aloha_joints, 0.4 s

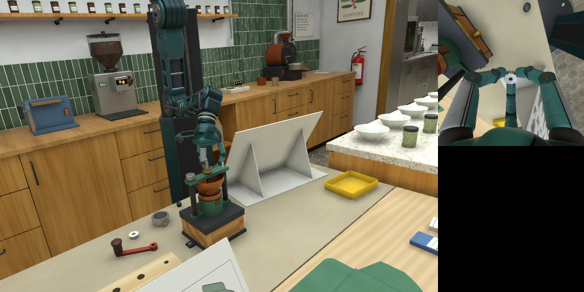R joints -32 -13 122 -32 -85 -128, 326 85 950, -1 0 -100, -91 41 1, 21, tips 0 -19 152, 15 9 152, -17 10 152. Torso joints 835. Base. Camera 1244 65 1334, -95 6 -32, 9 99 -8
[-0.555, -0.229, 2.132, -0.559, -1.482, -2.240, 0.14, 0.000, -0.019, 0.152, 0.015, 0.009, 0.152, -0.017, 0.010, 0.152, 0.835, 0.000, 0.000, 0.000]

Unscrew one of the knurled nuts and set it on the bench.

[-0.657, -0.299, 1.841, -0.685, -1.396, -1.750, 0.04, 0.000, -0.009, 0.148, 0.005, 0.002, 0.146, -0.005, 0.002, 0.146, 0.835, 0.000, 0.000, 0.000]
